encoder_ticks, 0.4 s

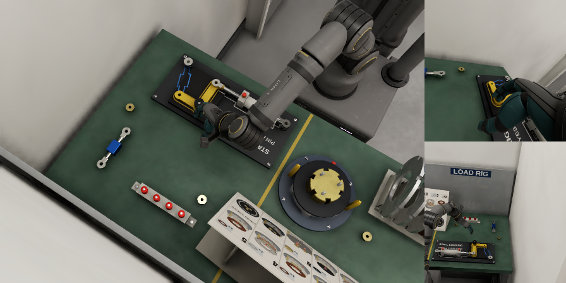R joints 25 26 11 92 -48 75 145, 457 -248 103, 24 -25 -94, -71 -71 1, 51, tips 13 7 105, 18 71 106, 3 71 105. Torso joints 522. Base. Camera 790 -52 1066, -30 -14 -94, -53 85 4
2334,2342,2175,3090,1497,2903,3701,51,13,7,105,18,71,106,3,71,105,522,0,0,2048

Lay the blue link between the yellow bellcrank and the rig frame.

2333,2340,2176,3092,1498,2905,3703,52,13,7,105,18,72,106,3,72,105,522,0,-89,2049
